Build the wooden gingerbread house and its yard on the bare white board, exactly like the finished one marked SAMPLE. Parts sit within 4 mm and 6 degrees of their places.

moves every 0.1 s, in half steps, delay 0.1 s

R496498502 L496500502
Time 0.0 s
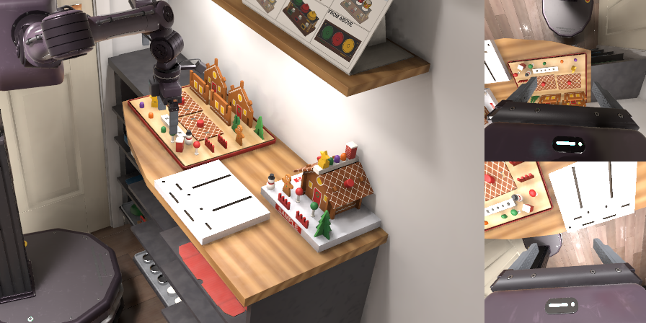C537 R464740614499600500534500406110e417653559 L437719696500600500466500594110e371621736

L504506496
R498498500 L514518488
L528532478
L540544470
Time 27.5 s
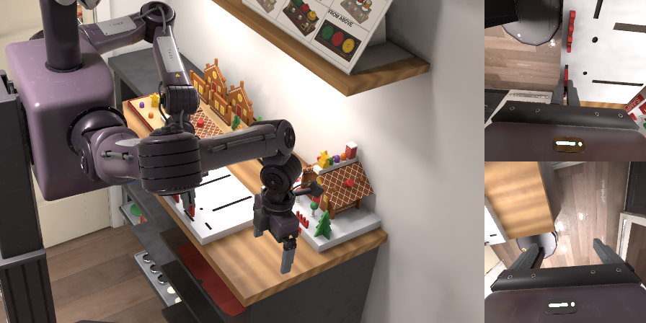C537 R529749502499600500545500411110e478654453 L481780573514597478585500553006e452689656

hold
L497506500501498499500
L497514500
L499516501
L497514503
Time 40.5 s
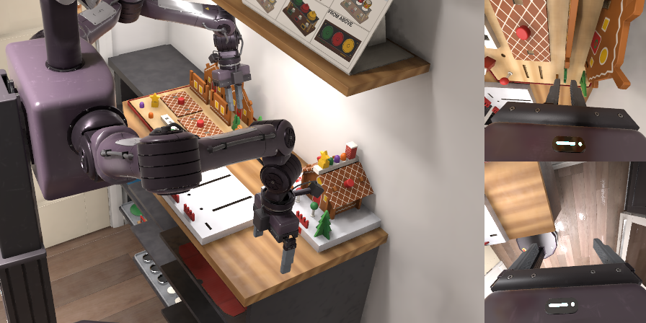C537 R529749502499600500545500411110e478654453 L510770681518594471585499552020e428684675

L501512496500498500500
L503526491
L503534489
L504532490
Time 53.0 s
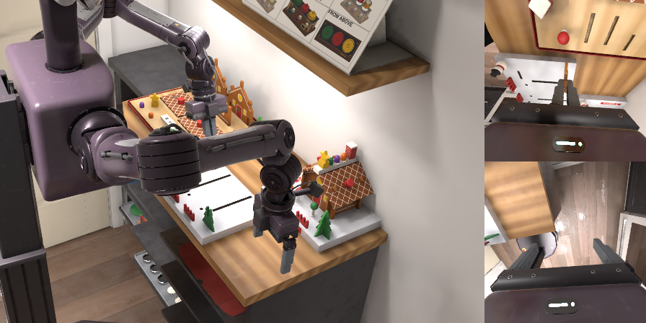C537 R529749502499600500545500411110e478654453 L490770628519594471584500554006e413684681

L437500415
L437500415
L443502423e515502495
L455504437e520500494
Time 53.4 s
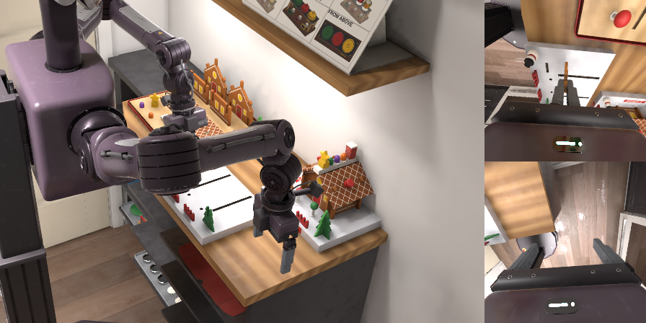C537 R529749502499600500545500411110e478654453 L477770610519594471584500554006e414686681

L468504455
L475504471
L486502486
hold
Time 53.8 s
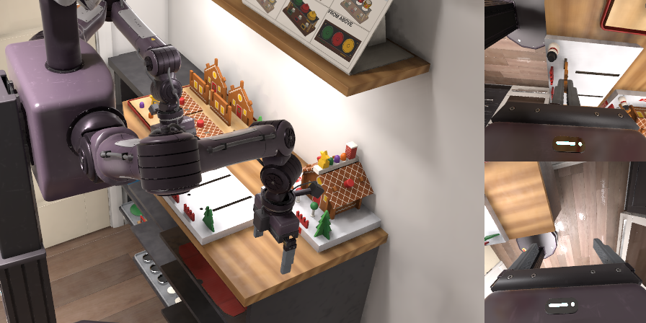C537 R529749502499600500545500411110e478654453 L472771603519594471584500554006e416686680

hold
L499498501500498500500
hold
hold
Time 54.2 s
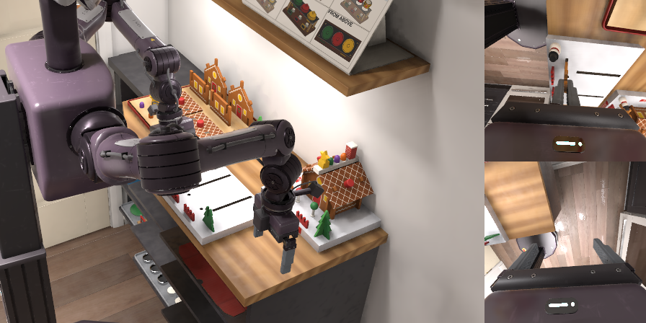C537 R529749502499600500545500411110e478654453 L472771603519594471584500555006e416686680

L497508500500502500500
L497518500
L499518499
L499514501
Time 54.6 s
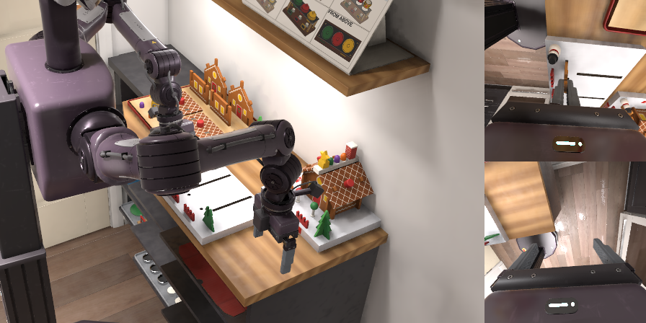C537 R529749502499600500545500411110e478654453 L473774603518594471584500554006e417688680

L499514501
L497512500
L497506500
hold
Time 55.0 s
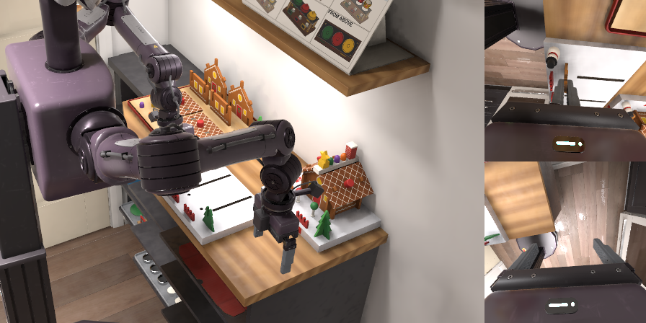C537 R529749502499600500545500411110e478654453 L473776603518594471584500554006e417689680

hold
L499502501501500499512
hold
hold
hold
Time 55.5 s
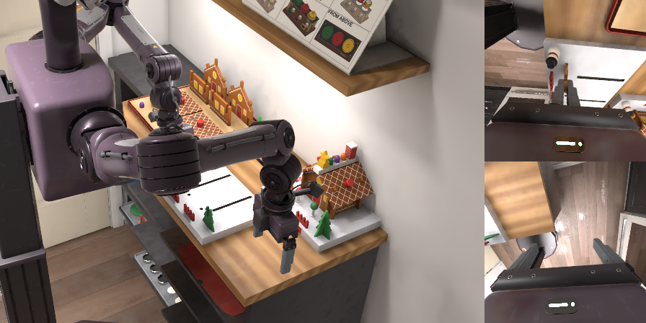C537 R529749502499600500545500411110e478654453 L473776603519594472584499554016e418689680

L497498500
hold
L497484500
L497458503
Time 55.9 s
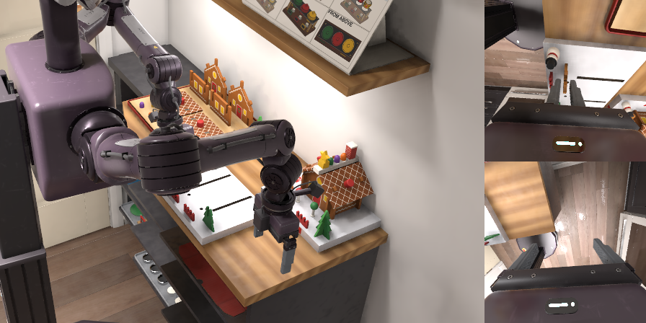C537 R529749502499600500545500411110e478654453 L472776603519594472584499554018e417689680

L502450524
L507462556e454478511
L513482585499502501519e441488515
L515504600e444502513
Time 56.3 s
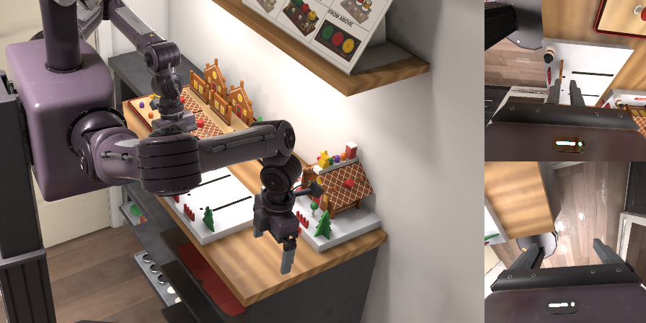C537 R529749502499600500545501411110e478654453 L474767611519594472584499554018e408685682

L516518604e456506508
L516520604
L516518599
L513516590
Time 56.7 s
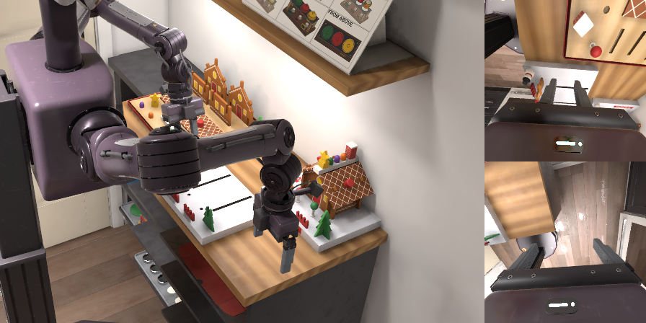C537 R529749502499600500545500411110e478654453 L478771634518594471585500553037e399686683

L510512571503502500500
L505508549
L503506528
L500502511
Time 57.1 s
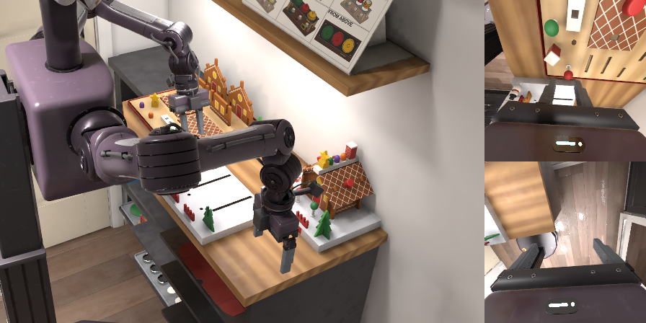C537 R529749502499600500545500411110e478654453 L481774648518594471585500552037e398687684

hold
L499498499
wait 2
L503510494
L504524490
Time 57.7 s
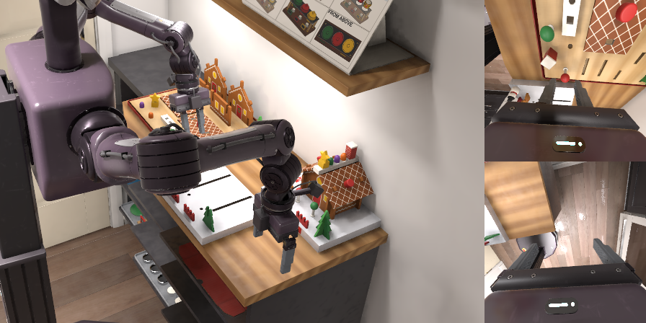C537 R529749502499600500545500411110e478654453 L481774649518594472585500552037e399687683

L504530490
L504530490499498499500
L503524491
L500516494500500500500e514498500
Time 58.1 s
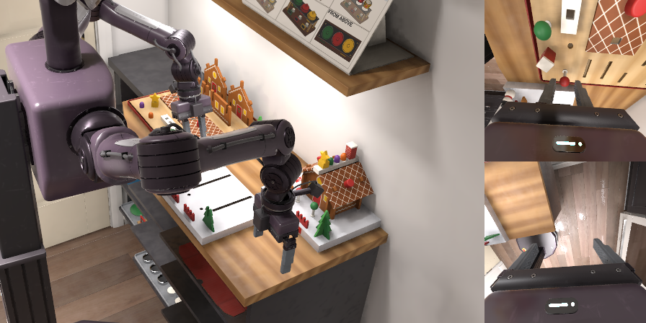C537 R529749502499600500545500411110e478654453 L482781646518594471585500553037e402690683

L498508496
hold
hold
L500498500500500500464
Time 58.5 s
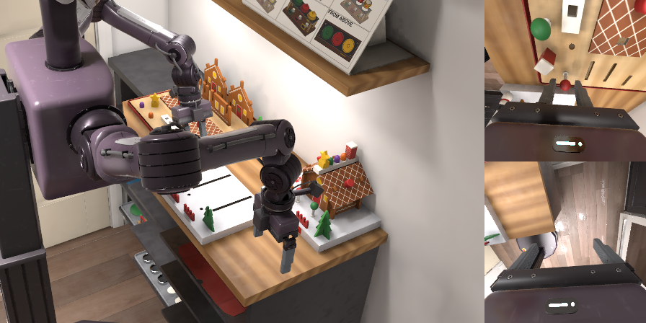C537 R529749502499600500545500411110e479654453 L483783646518594471585500553037e403689683

hold
L497498500
hold
hold
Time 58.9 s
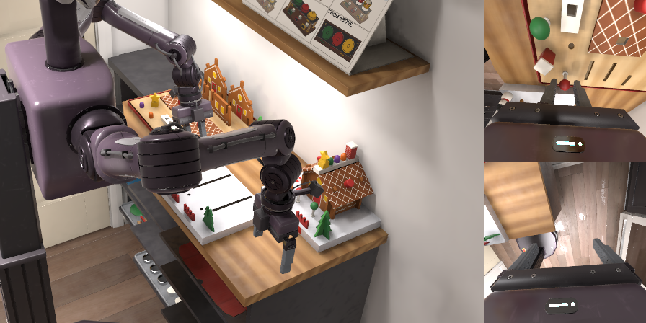C537 R529749502499600500545500411110e479654453 L483782646518594471585500553021e403689683

hold
hold
L499488499
L497476497
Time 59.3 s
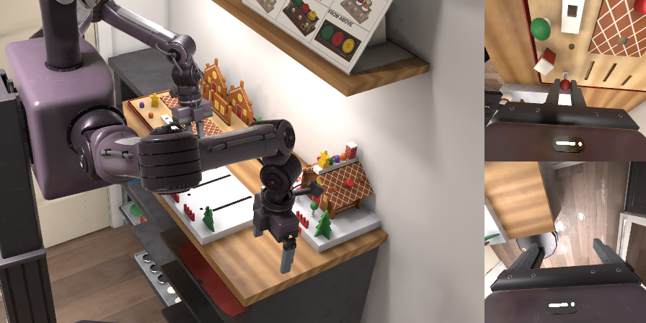C537 R529749502499600500545500411110e479654453 L483782646518594471585500553020e403689683

L497474486
L496476469
L496472441
L495468418
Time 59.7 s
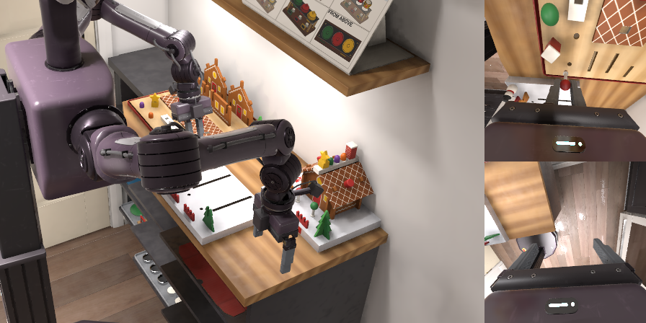C537 R529749502499600500545500411110e479654453 L482776639518594471585500553020e403687683

L494468408
L492468407e537486494
L492468407499498499500e544484489
L492468407e551484485
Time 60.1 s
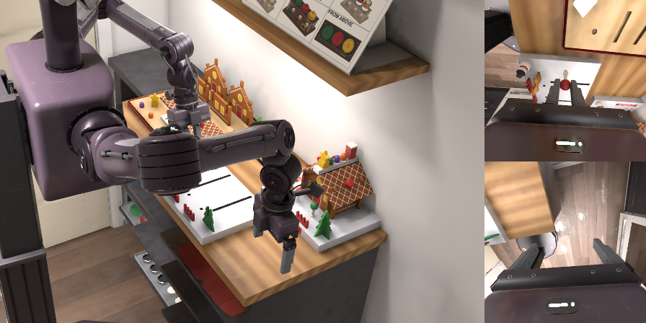C537 R529749502499600500545500411110e478654453 L481769618518594472585500553020e411685681

L492480410
L492496415
L493520432
L495540451
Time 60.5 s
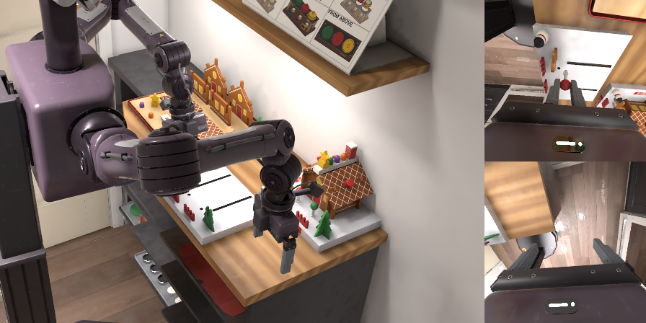C537 R529749502499600500545500411110e478654453 L480768600518594472585500553020e424685677

L496538469
L497526480
L496512490
hold
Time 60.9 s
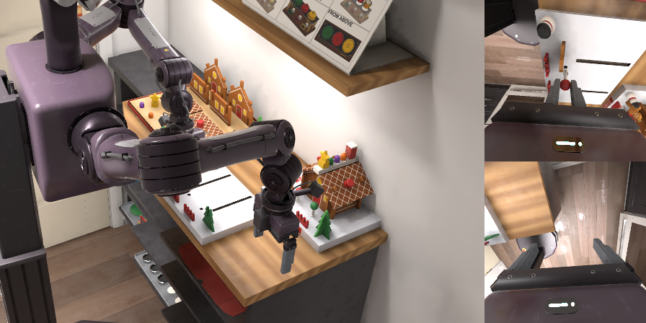C537 R529749502499600500545500411110e478654453 L480775595518594471585500553020e429688675

hold
Re509492503 L496508502
L499516501501498499500
L499516501
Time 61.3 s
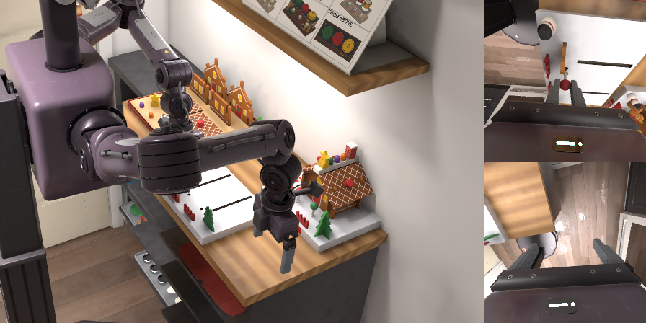C537 R529749502499600500545500411110e479653453 L480776595519594472584499554020e429689675

L497516500
L499512501
L496512502
hold
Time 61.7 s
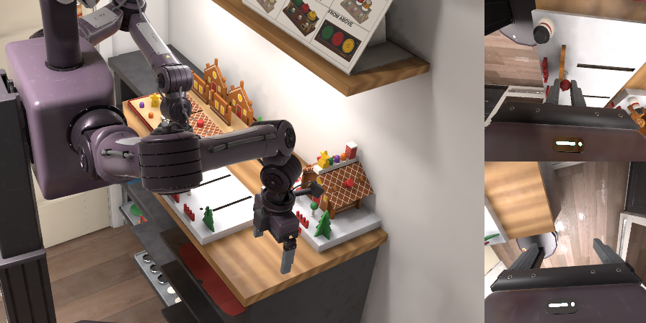C537 R529749502499600500545500411110e479654453 L480780595519594472584499554020e430691674

L497502500
hold
hold
L497500500500500500512
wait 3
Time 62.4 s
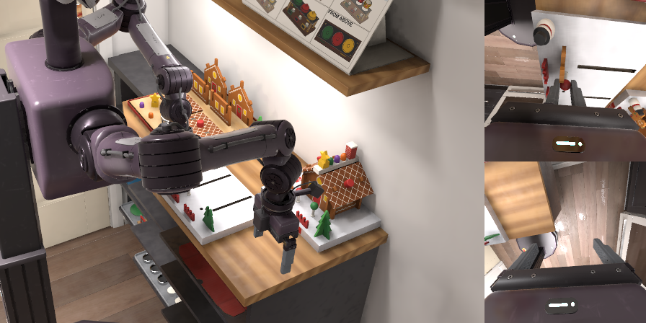C537 R529749502499600500545500411110e479654453 L480780595519594472584499554032e430691674

hold
hold
L497488503
L497468506
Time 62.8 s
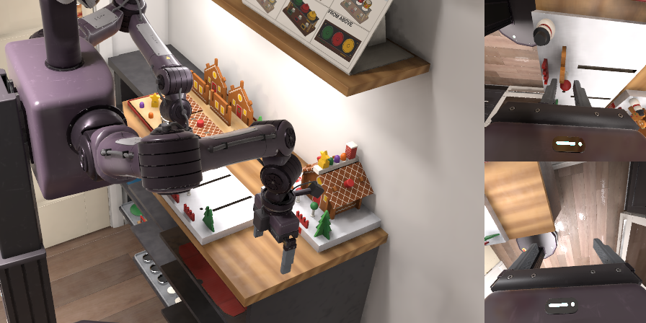C537 R529749502499600500545500411110e479654453 L480779595519594472584499554032e430690674

L493448519500500500504
L487434537
L481442557e436468527
L478468575e423482526
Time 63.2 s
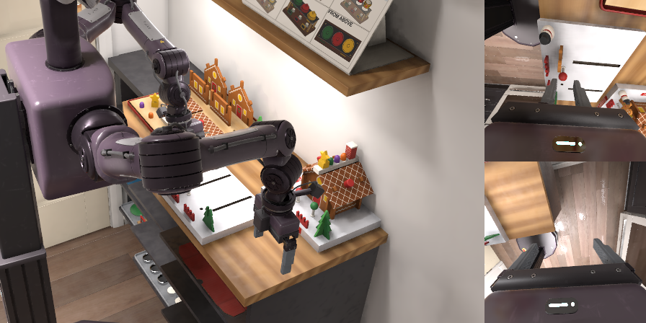C537 R529749502499600500545500411110e479653453 L478767602519594472584499554032e420684679

L475494587499502501500e416498524
L472508593e410508522
L472512595e414510515
L472514595e420514509
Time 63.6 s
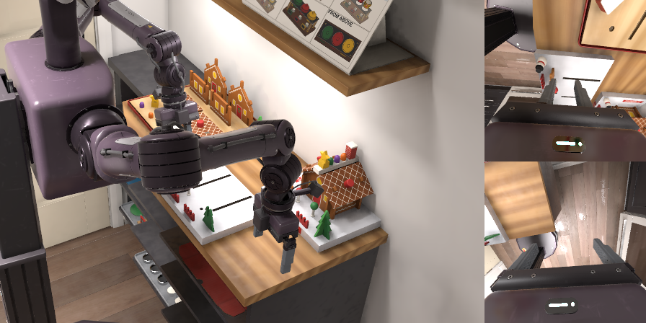C537 R529749502499600500545500411110e479654453 L473767622519594471585500553036e400685683

L474514594e431510503
L472514593
L472514593501502501500
L472514593
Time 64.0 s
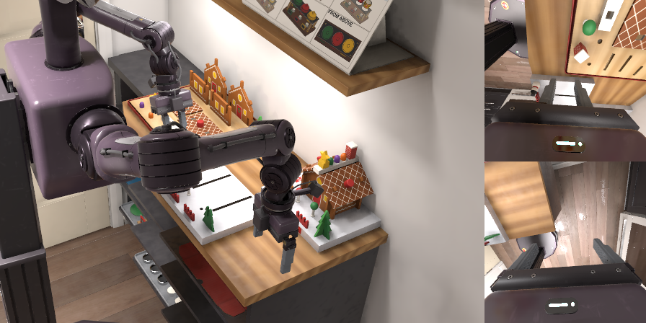C537 R529749502499600500545500411110e479653453 L467771643518594471585500553036e385687683

L476512585
L478512575
L483508558
L487504540
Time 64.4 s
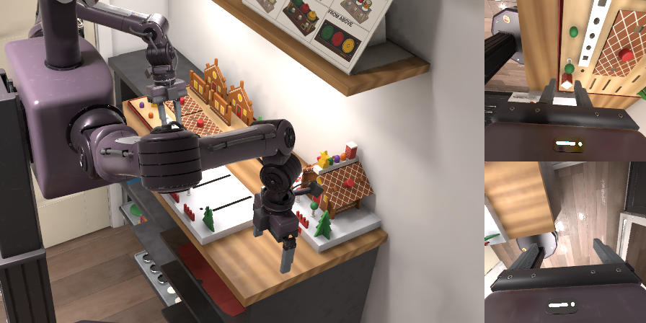C537 R529749502499600500545500411110e479653453 L462773660518594471585500553036e378689682

L492502523
hold
hold
hold
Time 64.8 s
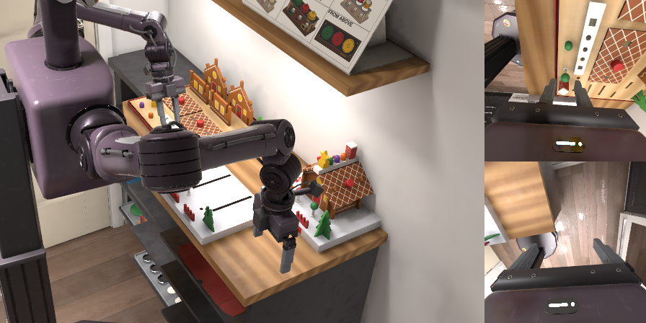C537 R529749502499600500545500411110e479653453 L461774663518594471585500553036e377689682

hold
hold
L500498497
hold
hold
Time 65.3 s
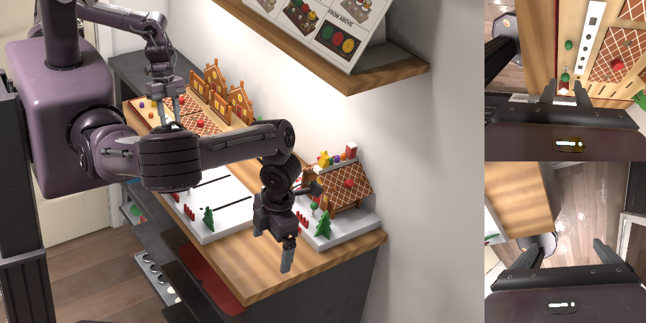C537 R529749502499600500545500411110e479653453 L462774663518594471585500553036e377689682

hold
L500512497
L503526494499502499500
L503530491
L504530490
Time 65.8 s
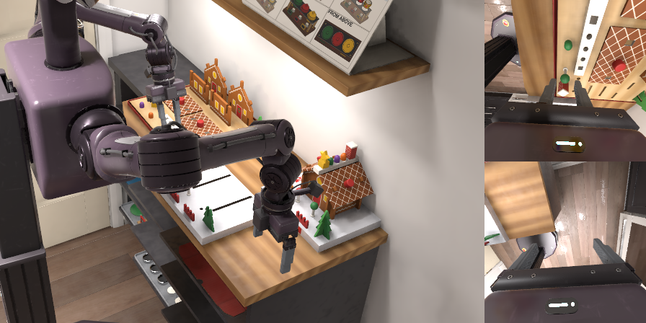C537 R529749502499600500545500411110e479653453 L462777662518594471586500552036e379690682

L503524491
L501516493
L498508496
L499502499
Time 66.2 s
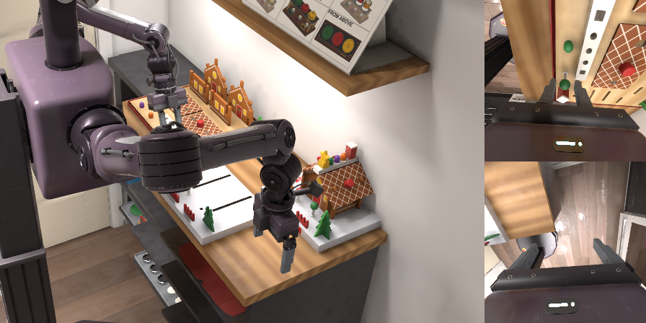C537 R529749502499600500545500411110e479653453 L463782661518594471585500552036e381691683

hold
L499498499500500500464
hold
hold
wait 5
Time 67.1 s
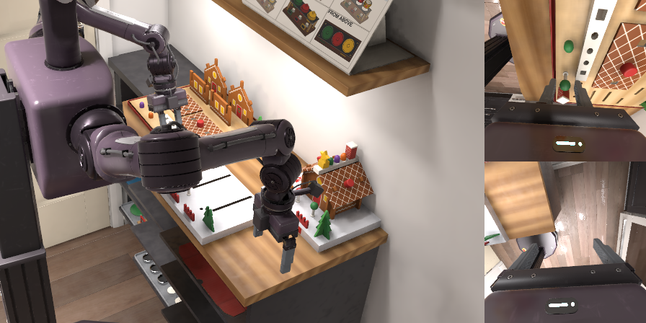C537 R529749502499600500545500411110e479653453 L463782661518594471585500552035e381691683

hold
hold
L499496499
L499488499
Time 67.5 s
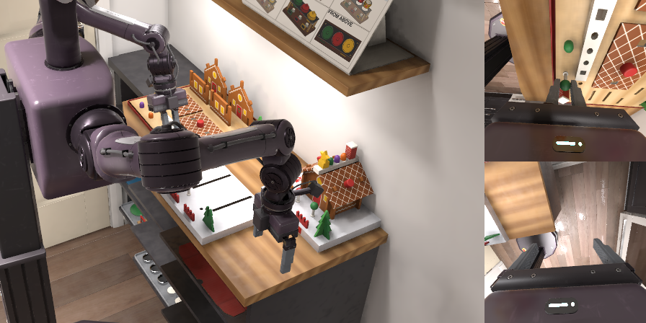C537 R529749502499600500545500411110e479653453 L463782661518594471585500552020e381691683

L499476499
L501462490e499486501
L504452479
L509440464
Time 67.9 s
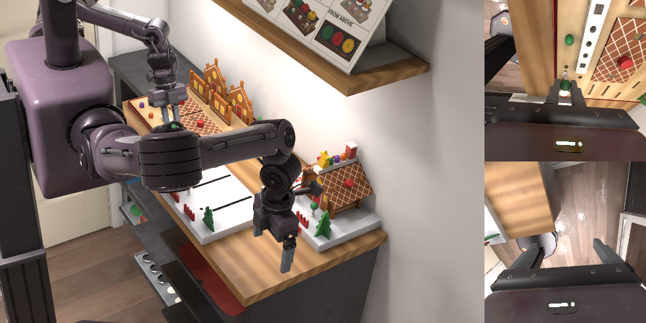C537 R529749502499600500545500411110e479653453 L464775658518594471585500552020e380689683

L514436450
L522454427
L528478407500498500500
L530490399e567484503
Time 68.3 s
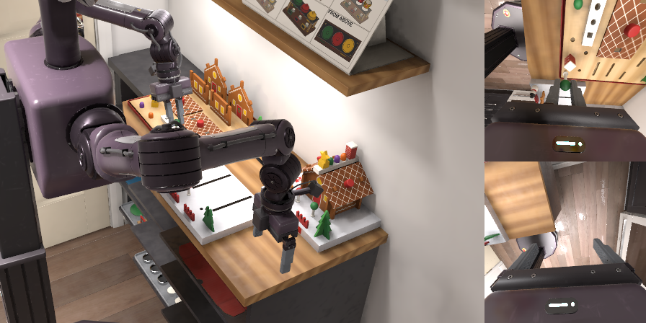C537 R529749502499600500545500411110e479653453 L469765643518594471585500553020e386686683

L530492399e574482501
L529492403e578486497
L529492403e585486492
L528492402
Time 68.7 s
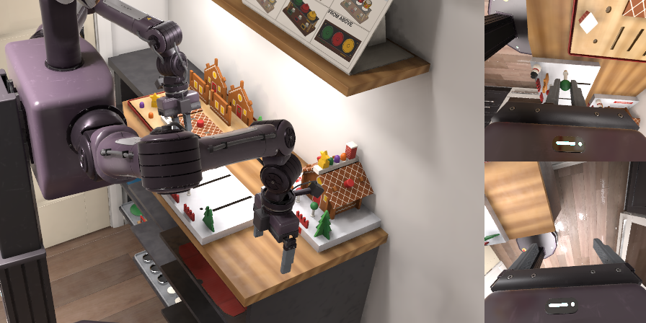C537 R529749502499600500545500411110e479654453 L476764621518594471585500553020e404683683

L529492400500498500500
L530492402
L530494402
L526508409499500499500e590500456
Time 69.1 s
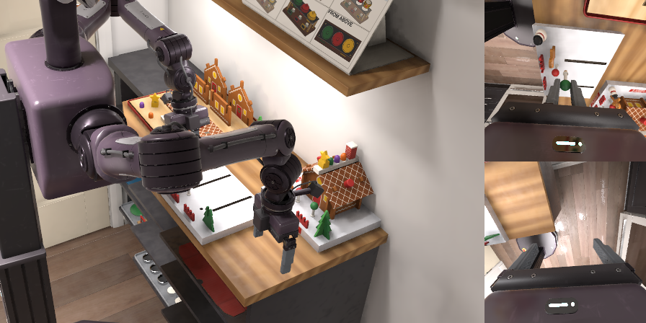C537 R529749502499600500545500411110e479653453 L483762599518594472584500554020e426681676

L522526422e577508457
L518542435
L516550446
L509540462
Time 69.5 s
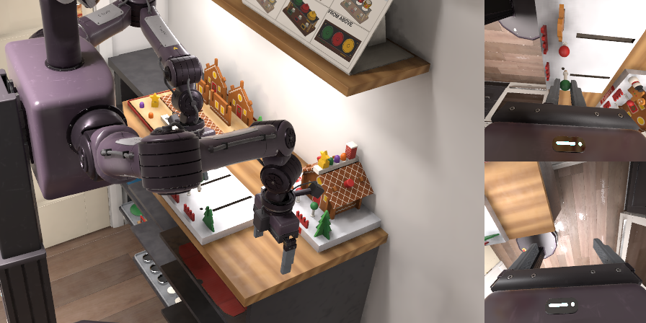C537 R529749502499600500545500411110e479653453 L488771584518594471584500554020e441686666

L504526476
L501512490
hold
hold
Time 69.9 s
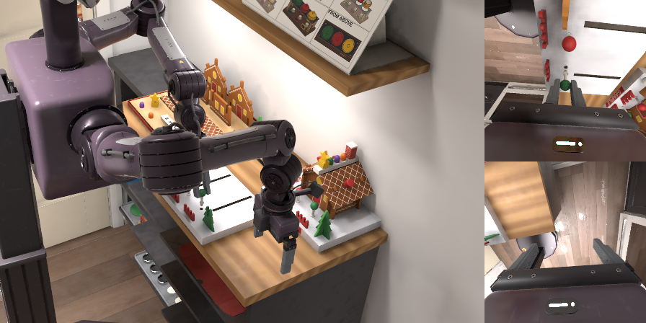C537 R529749502499600500545500411110e479653453 L489775580519594471584500554020e444688664

hold
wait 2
L497498503
hold
L496498502
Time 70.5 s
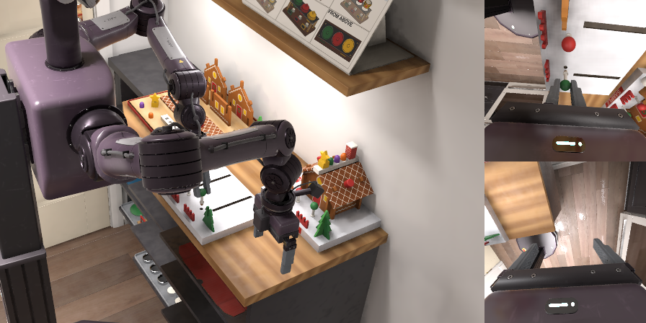C537 R529749502499600500545500411110e479653453 L489775581519594471584500554020e444688664

hold
hold
L496508502
L496518502
L497518500500498497500
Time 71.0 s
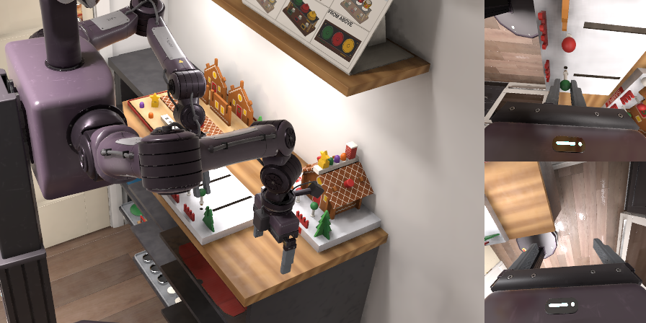C537 R529749502499600500545500411110e479653453 L489776581519594471584500554020e444689664

L497514500
L497514500500500500500
L497514500
hold
